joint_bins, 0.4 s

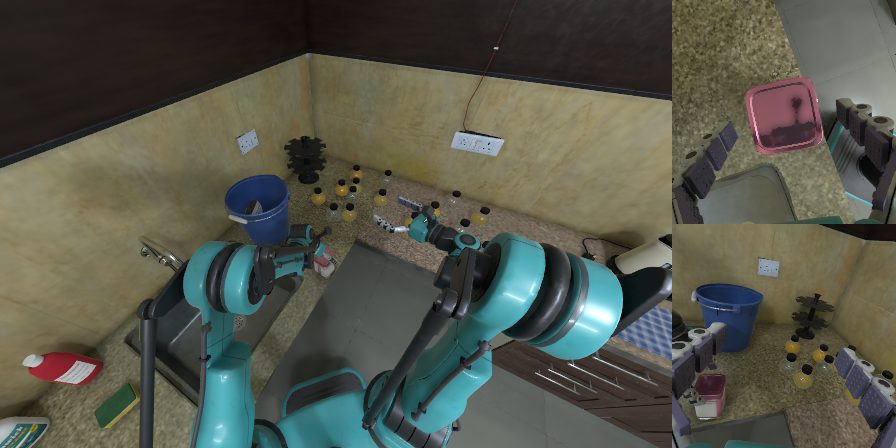R joints 47 14 145 83 73 93, 517 -340 398, 89 43 -12, 44 -90 -1, 116. L joints -25 43 143 11 71 148, 580 -126 119, 22 -30 -93, -81 -58 0, 109. Torso joints 261. Camera 51 -25 917, 64 -19 -74, -28 -96 0

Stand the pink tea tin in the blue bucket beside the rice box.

128 128 128 128 128 128 255 128 130 128 128 128 129 167 128
